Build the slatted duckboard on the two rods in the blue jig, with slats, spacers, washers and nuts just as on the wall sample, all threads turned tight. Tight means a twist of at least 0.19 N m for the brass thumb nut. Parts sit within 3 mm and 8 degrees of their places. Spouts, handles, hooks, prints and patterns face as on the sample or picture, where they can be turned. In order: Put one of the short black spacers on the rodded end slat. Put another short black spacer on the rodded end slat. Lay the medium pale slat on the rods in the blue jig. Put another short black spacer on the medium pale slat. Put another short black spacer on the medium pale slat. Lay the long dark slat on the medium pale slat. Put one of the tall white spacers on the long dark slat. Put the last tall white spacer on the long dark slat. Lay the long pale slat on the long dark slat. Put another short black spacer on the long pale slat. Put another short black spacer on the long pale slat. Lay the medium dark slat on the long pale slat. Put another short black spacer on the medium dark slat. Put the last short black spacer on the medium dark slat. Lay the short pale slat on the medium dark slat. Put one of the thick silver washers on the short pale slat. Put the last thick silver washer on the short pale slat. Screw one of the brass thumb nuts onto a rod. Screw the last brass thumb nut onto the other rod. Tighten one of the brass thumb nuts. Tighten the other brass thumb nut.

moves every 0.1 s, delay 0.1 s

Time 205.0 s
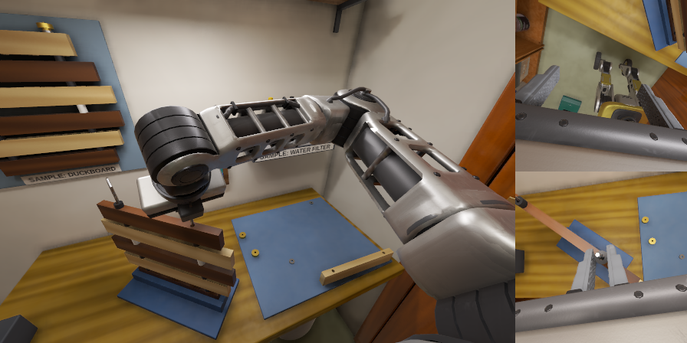C528 R469562319471580553588500548017e545519331 L420536258500600500585500553110e388507199 E468529

R500514500
R500507500
hold
hold
hold
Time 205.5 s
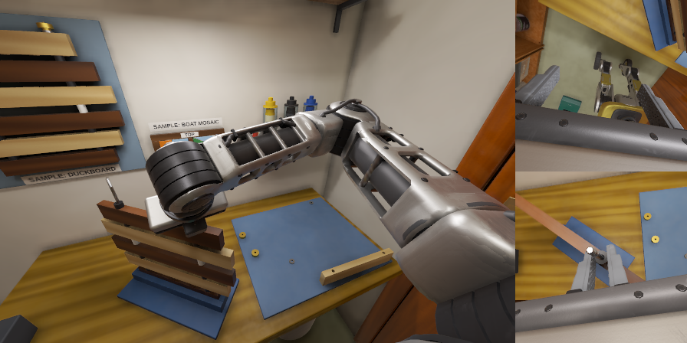C528 R469568319471580553587500548017e545522331 L420536258500600500585500553110e388507199 E468529

R500499500500500500514
hold
R500500500
hold
R502499496
R505497490
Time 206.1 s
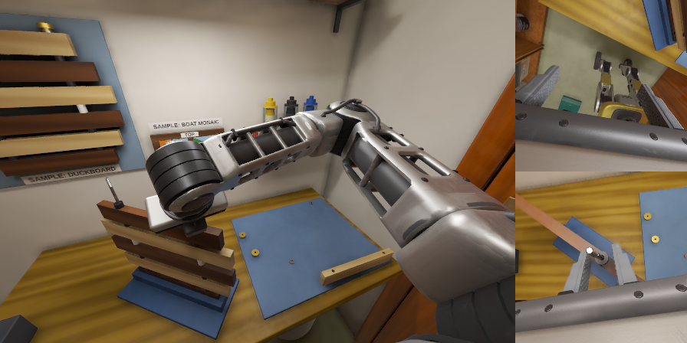C528 R469567319471580553588500548031e545521331 L420536258500600500585500553110e388507199 E468529

R512494484500499500500e502491498
R520491480499497499500
R528490491498494496500
R533493513498489494500
R535497529497485493500
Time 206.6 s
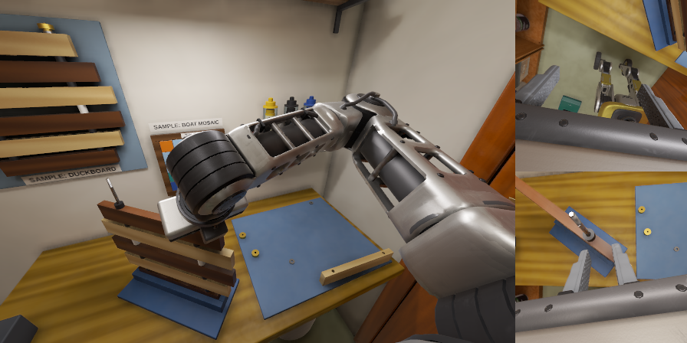C528 R481563315470582549582497557031e557519331 L420536258500600500585500553110e388508200 E468529

R537500533497484492500
R537503529497484492500
R539508524497484492500
R541514518497484492500
R543520513497484492500
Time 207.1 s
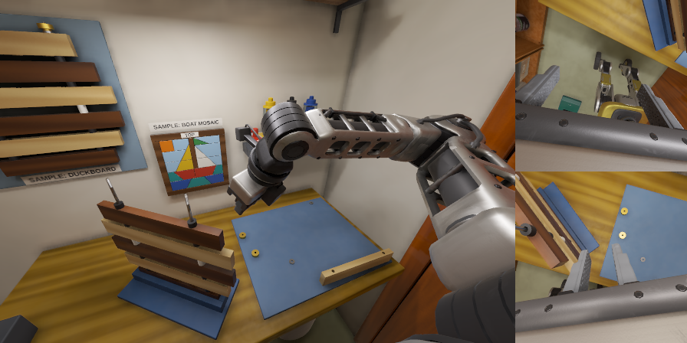C528 R501567330469589534561491579031e589529322 L420536258500600500585500553110e388508199 E468529

R544524508497484491500
R544527505498485492500
R544528504498485492500
R545528503497484492500
R545528503497484492500
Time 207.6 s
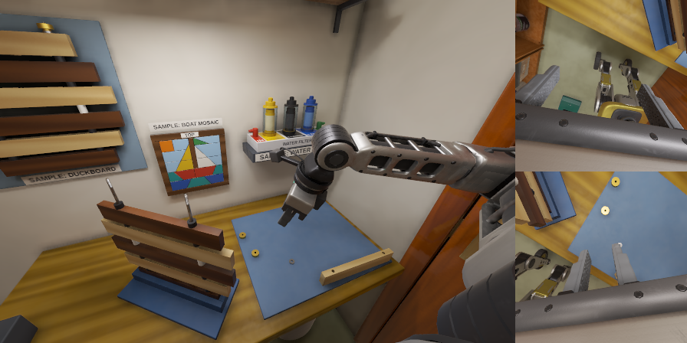C528 R525581333474594521534488593031e609535304 L420536258500600500585500553110e388508199 E468529

R545528504497485492500
R545528504497485492500e517504472
R546527504497485492500e514505474 Le500500500
R545527504497484492500
R545527504498484492500
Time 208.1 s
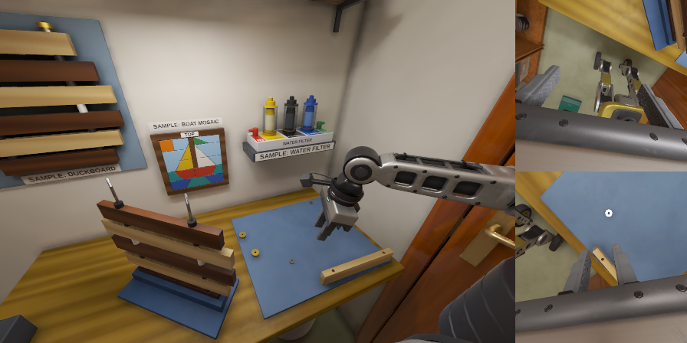C528 R550596335484598510505491599031e618538289 L420536258500600500585500553110e388507199 E468529

R546528503497484492500
R545527504497485492500
R545528505497485492500
R545529505498485492500
R537532504498487494500e501501500
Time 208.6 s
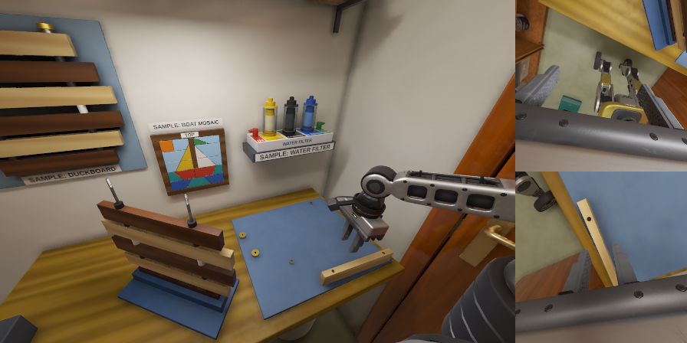C528 R574611337496600501476498597031e621536283 L420536258500600500585500553110e388507199 E468529

R523539502499492496500e498502508
R511538501500496498500e496501513
R504528501e496500512
R501515500e497501508
R500506499e499501504
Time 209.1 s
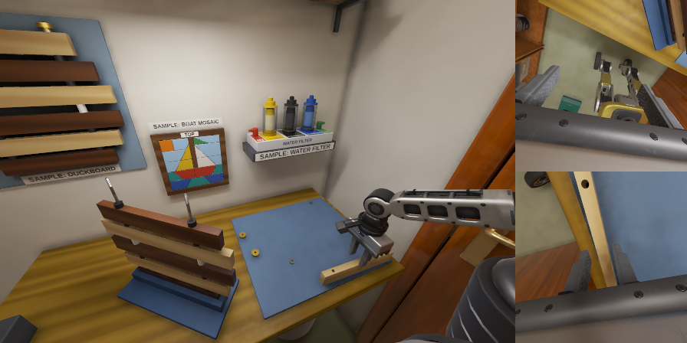C528 R581627338500600500469500595031e619536288 L420535258500600500585500553110e388507199 E468529

R499501500e500501502
Re500501501
hold
R500503500
R500510500
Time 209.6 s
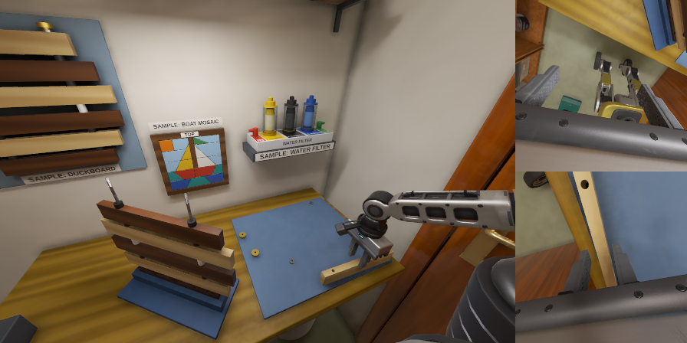C528 R581628338500600500469500595031e619536288 L420536258500600500585500553110e388507199 E468529

R500518500
R500524501
R500523501
R500516501
R500508500
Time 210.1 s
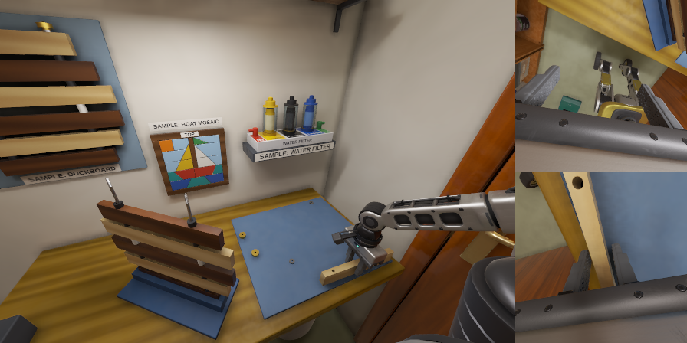C528 R581638338500600500469500595031e616537294 L420535258500600500585500553110e388507199 E468529

R500503500
hold
R500500500
R500500500500500500469
hold
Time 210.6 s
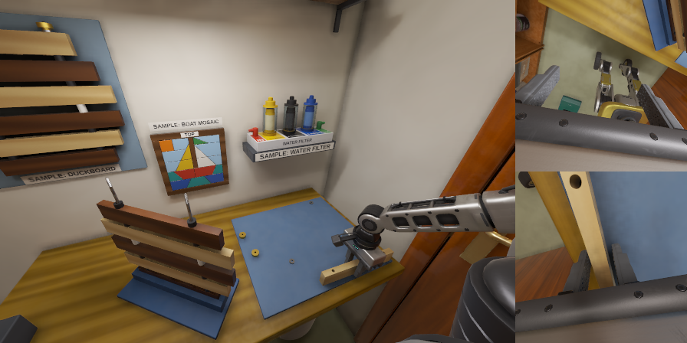C528 R581639338500600500469500595017e615538295 L420535258500600500585500553110e388507199 E468529

hold
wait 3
R500492500
R500482500
R499467500
R498456499e510497479
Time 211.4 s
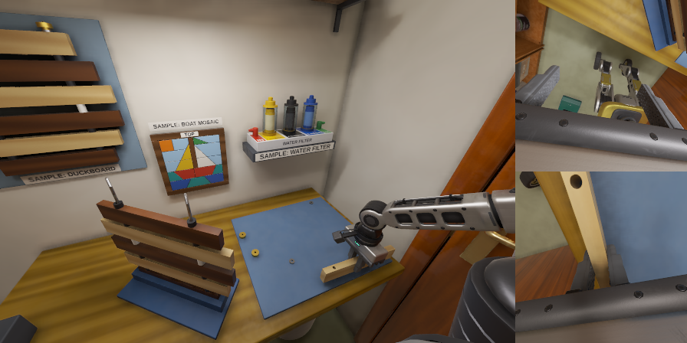C528 R581631338500600500469499595018e618536290 L420535258500600500585500553110e388507199 E468529

R490452499500501500500e508499483
R480455498499502500500e503502492
R468463498499504500500
R459470497500505500500
R455473497500505500500
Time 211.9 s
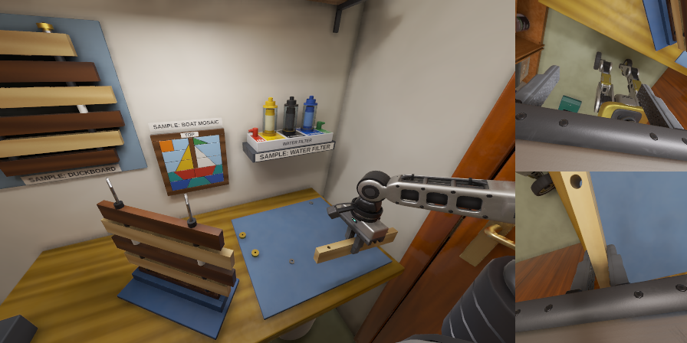C528 R568610337500600500474500597018e618537289 L420536258500600500585500553110e388507199 E468529

R454474497500506500500
R454474497500506500500
R455474496500506500500
R455474496500505500500
R454474497500505500500
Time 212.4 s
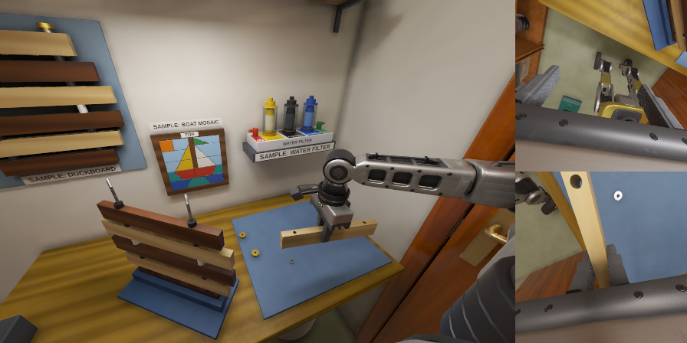C528 R544595335500600501484500599018e609537305 L420536258500600500585500553110e388507199 E468529

R454474497499506501500e469492533
R454473497499506501500e466489531
R455474496500506500500e463488530
R455474496500506500500
R454473497500506500500
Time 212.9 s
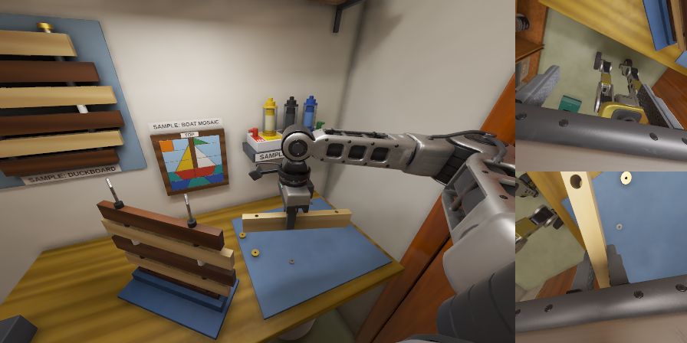C528 R519581333500600500496500600018e590531321 L420536258500600500585500553110e388507199 E468529

R454474497500505500500
R455474496500505501500
R455474496500506501500
R455473497500506500500e455482510
R454473497500505500500e454480506
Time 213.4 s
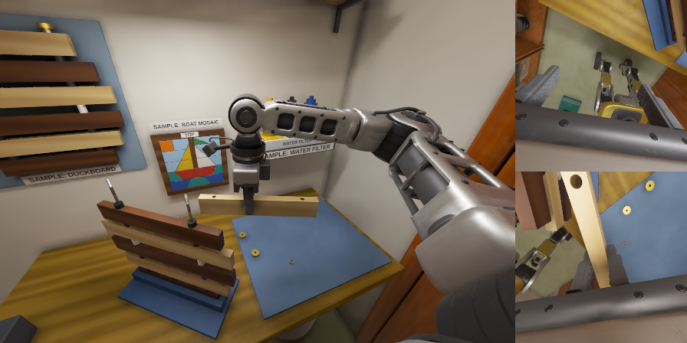C528 R494567331500600500506500600018e565523330 L420536258500600500585500553110e388507199 E468529

R455474497501505500500e454480502
R455474496501506500500
R455474496500506501500
R455474497500505501500
R455473497500505501500
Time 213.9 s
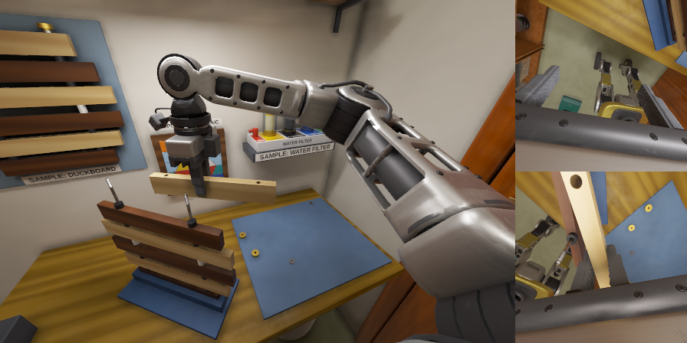C528 R470553329500600500517500599018e540514329 L420536258500600500585500553110e388507199 E468529

R455473496500506500500
R454474496501506500500
R455476497501506500500
R461483498501505501500
R468492498500504501500
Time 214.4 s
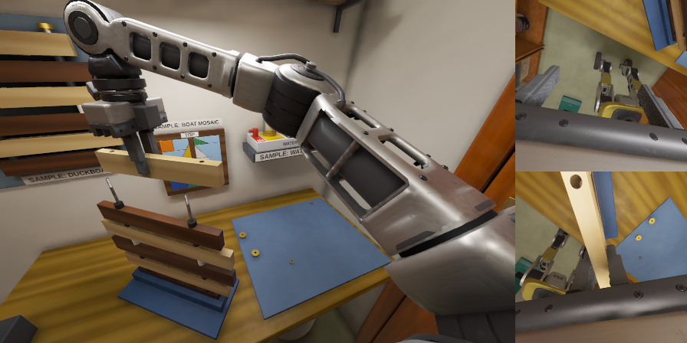C528 R446540327500600500527500596018e514508317 L420536258500600500585500553110e388507200 E468529

R481503500
R492510500e495502497
R499508501
hold
R500500500
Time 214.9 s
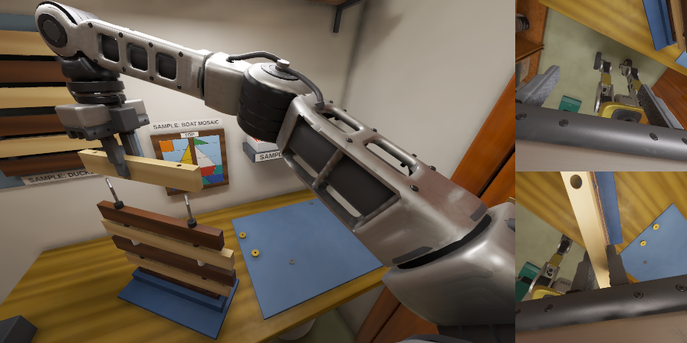C528 R441543327500600500528500596018e509508314 L420536258500600500585500553110e388507199 E468529

hold
hold
hold
R501500500
hold
R501500500
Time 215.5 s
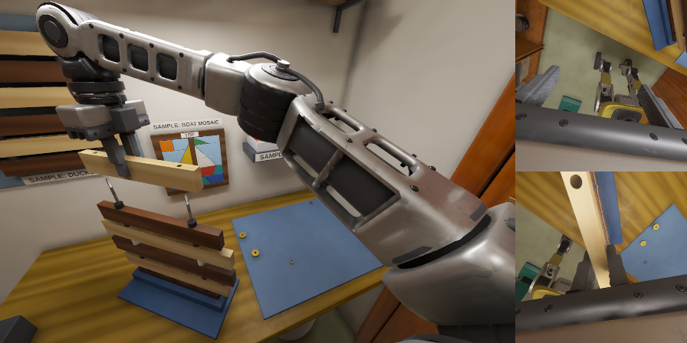C528 R441543327500600500528500596018e509508314 L420536258500600500585500553110e388507199 E468529

hold
hold
hold
R500505499500501500500
R499511498
R499513499
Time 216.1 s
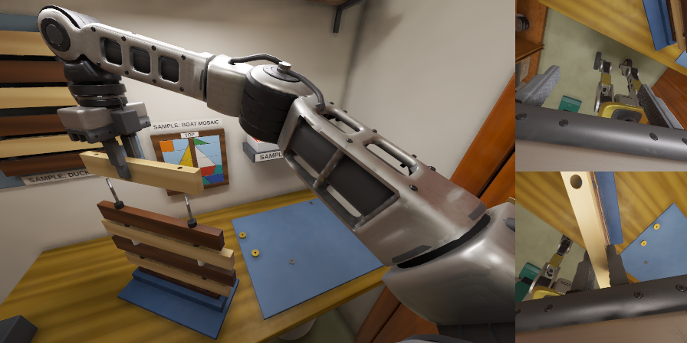C528 R441545326500600500529500596018e510510315 L420536258500600500585500553110e388507199 E468529

R500512500
R501512500
R500512500
R500511500
R500509500
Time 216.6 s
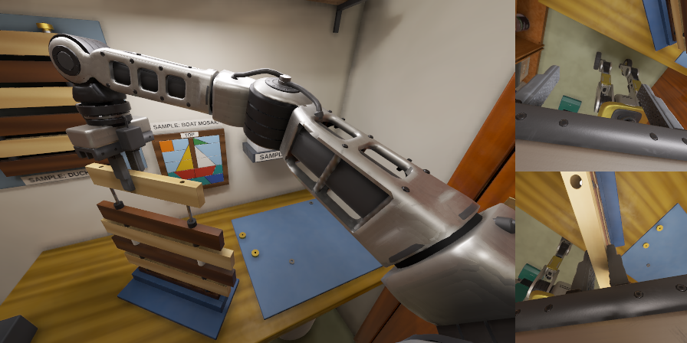C528 R441552326500600500529500596018e511513317 L420536258500600500585500553110e388507199 E468529

R500505500
hold
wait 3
R500506500
R500512500
R500518500
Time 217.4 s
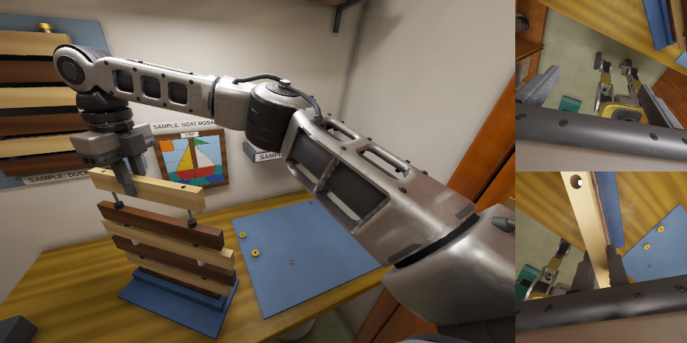C528 R441555326500600500529500596018e511515318 L420536258500600500585500553110e388507199 E468529

R500521500500500499500
R500517499e502506502
R500511499e502501501
Re502501501
R500501500
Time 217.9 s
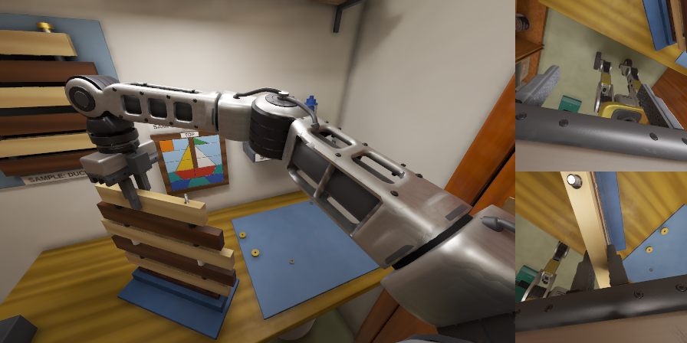C528 R441563326501600500529500596018e512518320 L420536258500600500585500553110e388507199 E468529

hold
hold
hold
R500500500500500500513
hold
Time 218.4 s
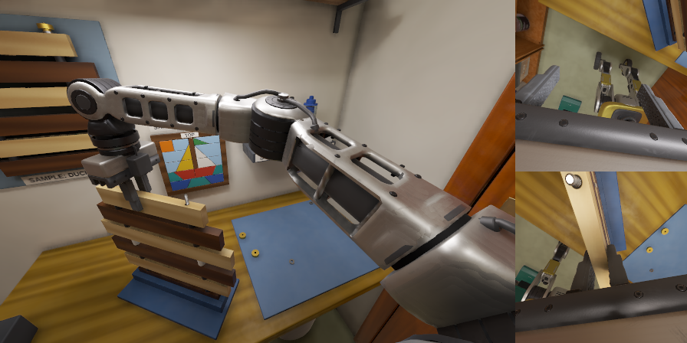C528 R441564326500600500529500596019e512518320 L420536258500600500585500553110e388508199 E468529

hold
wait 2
R500494500
R500486500
R500472500
R501460500
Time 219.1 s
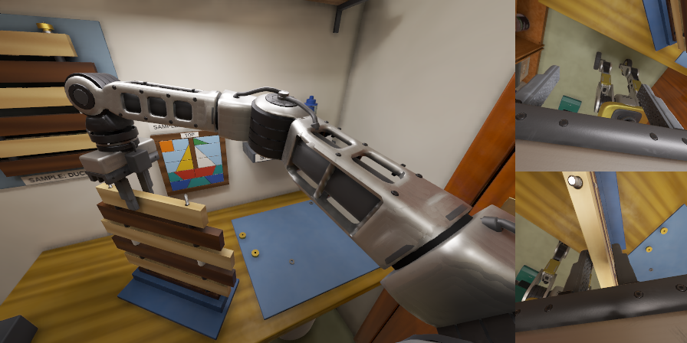C528 R441560326500600500529500596031e511516318 L420536258500600500585500553110e388508199 E468529

R509467505
R521487512e519492508
R531508520500499500500e532501518
R536521523500498500500
R538528523500498500500
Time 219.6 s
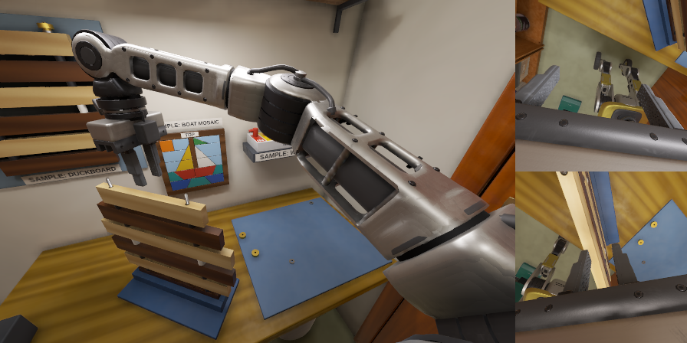C528 R450551332500600500528500596031e522513324 L420536258500600500585500553110e388507199 E468529

R539529521500498500500
R539530518500498500500
R539532515500498500500e540516512
R540533511500498500500e542513508
R540533508500498500500
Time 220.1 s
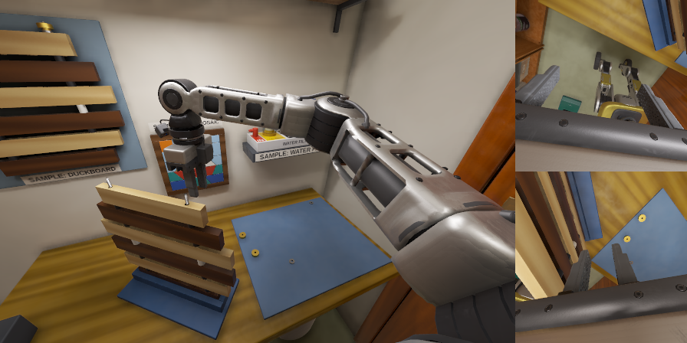C528 R471568342500600500525500597031e545522331 L420536258500600500585500553110e388508199 E468529

R540534505500498499500
R539534503500498499500
R539535502500498500500
R539535502499498500500
R540535502499498500500
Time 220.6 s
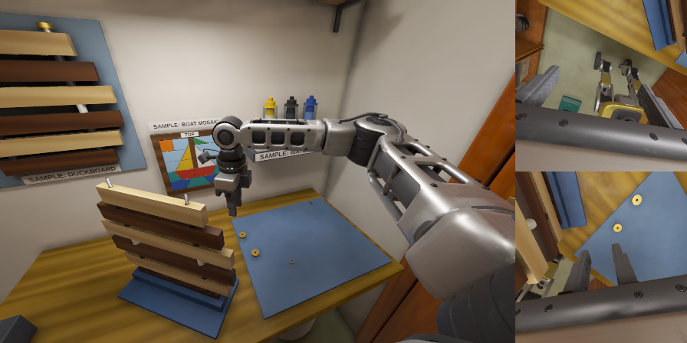C528 R493586345500600501521500598031e566531331 L420536258500600500585500553110e388507199 E468529

R540535502500498500500
R539534502500497500500
R539534502e530509488
R539535502500498499500e530508486
R539535502500498500500e529507485
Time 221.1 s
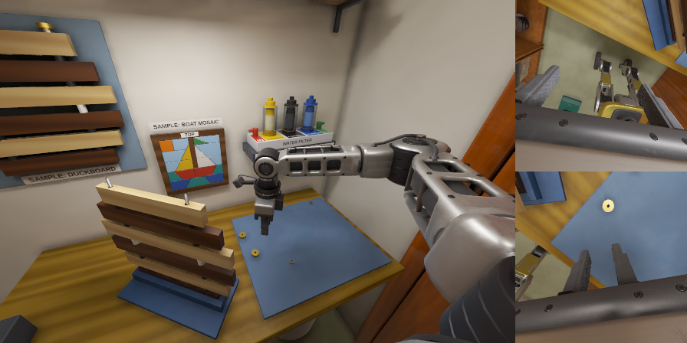C528 R514605346500600500517500599031e584538325 L420536258500600500585500553110e388507199 E468529

R539536501500498500500
R538536502500498500500
R530539502500498500500
R519543501
R508538501
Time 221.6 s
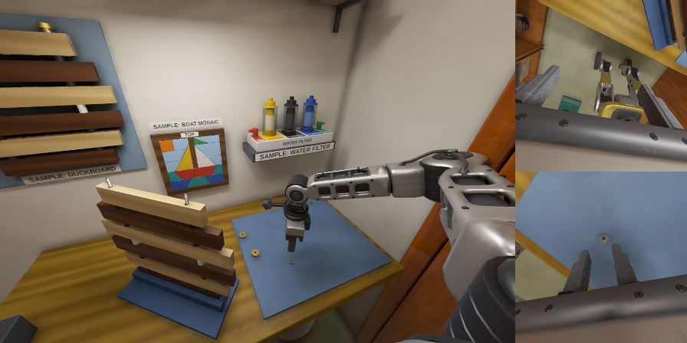C528 R533626347500600500513500599031e593543319 L420536258500600500585500553110e388507199 E468529

R502527500
R500514500
hold
hold
hold
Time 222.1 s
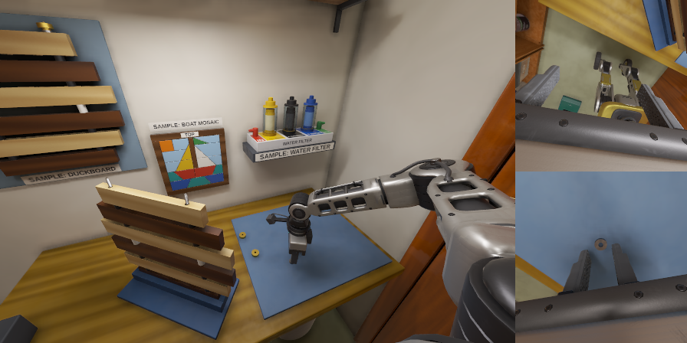C528 R534636347500600500513500599031e591545320 L420536258500600500585500553110e388507199 E468529

hold
hold
R499499500
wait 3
R499508500
R499515500
R500516500
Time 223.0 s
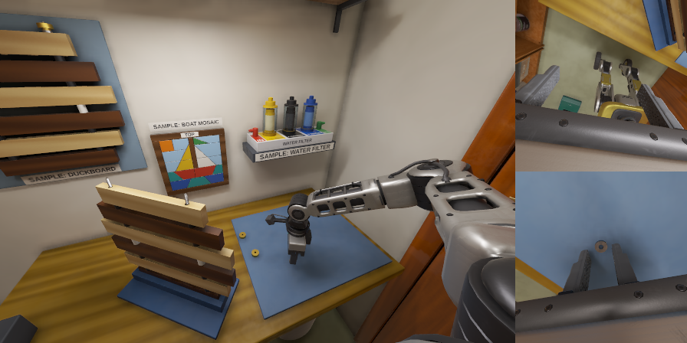C528 R533639347500600500513500599031e590546321 L420536258500600500585500553110e388507199 E468529

R500512501
R500507500
hold
hold
R500500500501500500469
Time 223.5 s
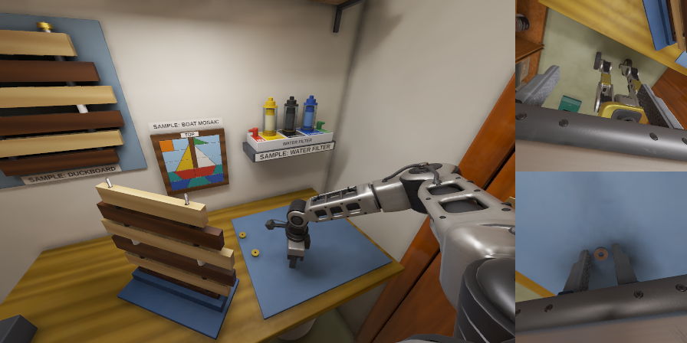C528 R533642347500600500513500599031e589548321 L420536258500600500585500553110e388507199 E468529

hold
hold
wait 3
R500492500
R500481500
R500466500
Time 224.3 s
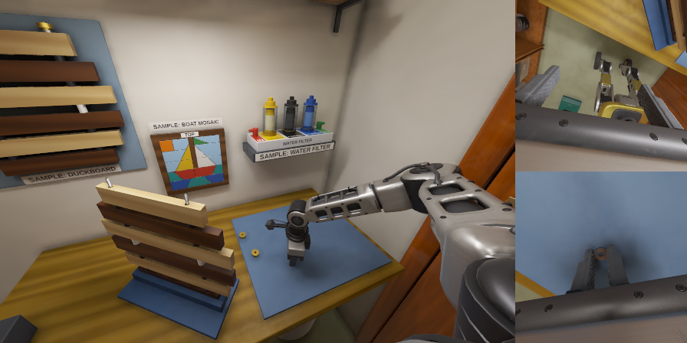C528 R533640347500600501513499599017e590546321 L420536258500600500585500553110e388507199 E468529

R499455500e512483494
R493449501499501500500e506481498
R485449502499502500500e498487502
R477453504499503499500e491491507
R471456506500504499500e483491512
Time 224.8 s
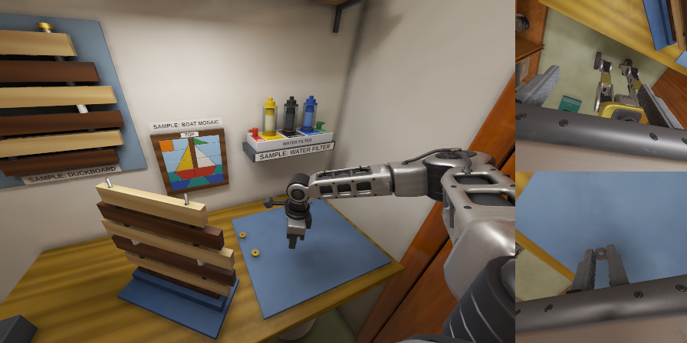C528 R529615348500600500515500599017e592539320 L420536258500600500585500553110e388507199 E468529

R468457507500505500500e478489515
R467457506500505500500e477486513
R467458506500505500500
R467458506500505500500
R467457507500505500500
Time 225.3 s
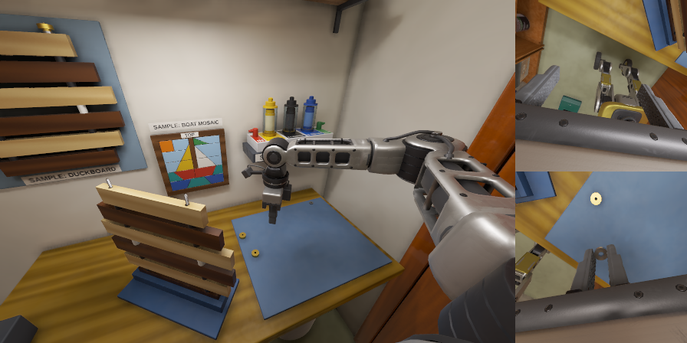C528 R512592351500600500524500597017e578532327 L420536258500600500585500553110e388508199 E468529

R467457506500505500500
R467458506500505500500
R468458506500505500500e466479505
R468457507500505500500e465477502
R468457507501505500500e463478500
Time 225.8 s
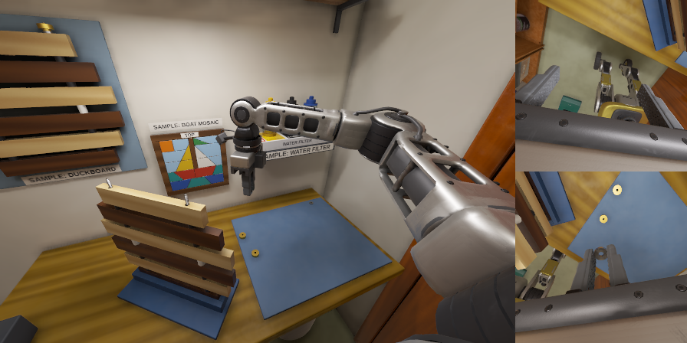C528 R494568354500600500533500594017e560522331 L420536258500600500585500553110e388507199 E468529

R467458506501505501500e462479498
R469461505500504501500
R481475504500502500500
hold
hold
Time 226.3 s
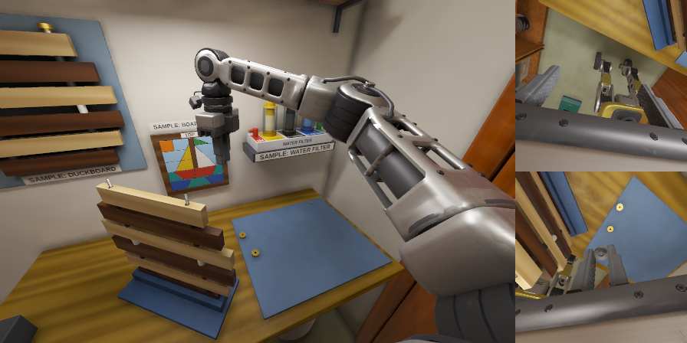C528 R481550357500600500539500592017e545514330 L420536258500600500585500553110e388507200 E468529

R501501500
hold
hold
hold
R500501500
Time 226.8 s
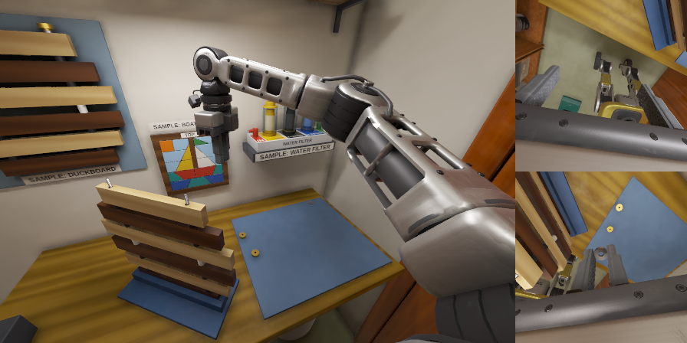C528 R481551357500600500539500592017e545514329 L420536258500600500585500553110e388507199 E468529

hold
hold
hold
B500500504
B500500515
B500500531
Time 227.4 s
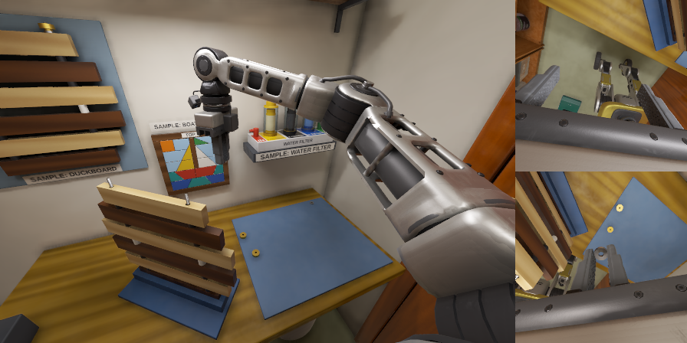C528 R481551357500600500539500592017e545514329 L420536258500600500585500553110e387507199 E468529

L499500499 B500500547
R498500499 B500500559
L499500499 B500500566
R499500500 L500500499 B500500569
B500500567
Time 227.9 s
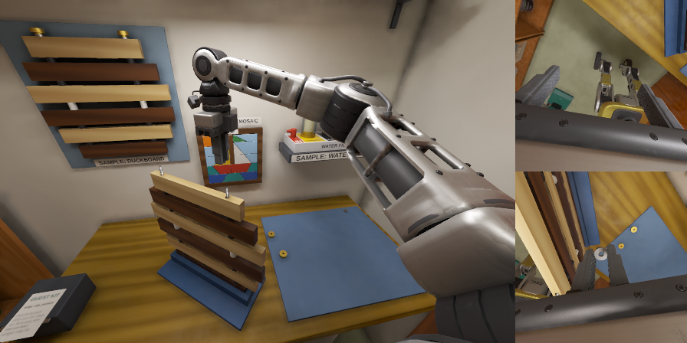C528 R480551357500600500539500592017e545514329 L419536258500600500585500553110e388508199 E468529

B500500561
B500500551
B500500537
B500500521
R502500501 L501500501
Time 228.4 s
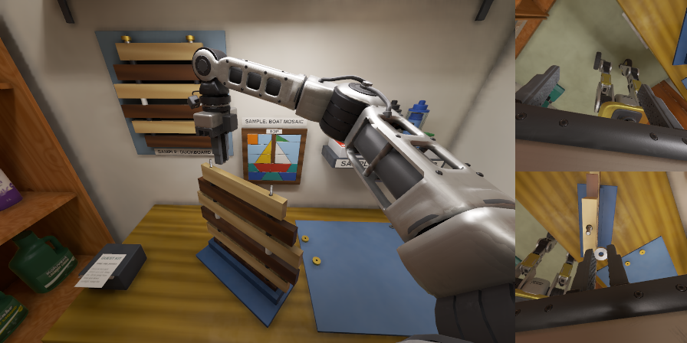C528 R480551357500600500539500592017e545514330 L420536258500600500585500553110e388508199 E468529

L501500502
hold
hold
hold
hold
